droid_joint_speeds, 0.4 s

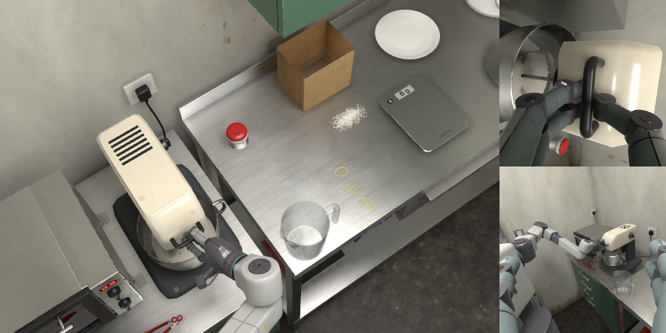R joints 62 30 -23 89 -50 83 -126, 447 -91 630, -24 97 -7, 96 23 -14, 126, tips 0 -75 146, 12 74 147, -12 74 147. L joints 83 111 -115 131 2 -76 -75, 364 686 250, 40 81 -43, 30 33 90, 0, tips 0 7 144, 12 2 144, -12 4 142. Torso joints 399. Camera -52 378 1483, 44 15 -88, 20 -98 -7

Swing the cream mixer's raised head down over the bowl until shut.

[-0.01, 0.00, 0.00, 0.00, 0.00, 0.00, -0.01, 0.00, 0.000, 0.000, 0.000, 0.000, 0.000, 0.000, 0.000, 0.000, 0.000, 0.00, 0.00, 0.02, 0.01, 0.02, -0.01, -0.02, 1.00, 0.000, 0.050, 0.024, 0.000, -0.031, 0.016, 0.000, -0.027, 0.013, 0.003]
